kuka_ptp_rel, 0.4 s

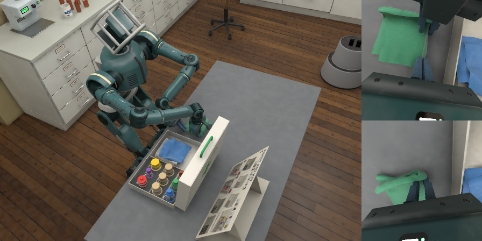R joints 91 18 -106 74 -80 72 53, 527 -64 18, -3 8 -100, 1 -100 -8, 14. L joints 85 -2 -105 97 -129 88 106, 440 -71 19, 55 8 -83, 3 -100 -7, 3. Torso joints 325. Base. Camera 1073 -1016 1343, -38 55 -74, 87 49 -8

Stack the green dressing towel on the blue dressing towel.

R: PTP_REL {A1 0.20, A2 -0.25, A3 -0.32, A4 -0.33, A5 -2.00, A6 -1.80, A7 0.53}
L: GRIP(4.3)
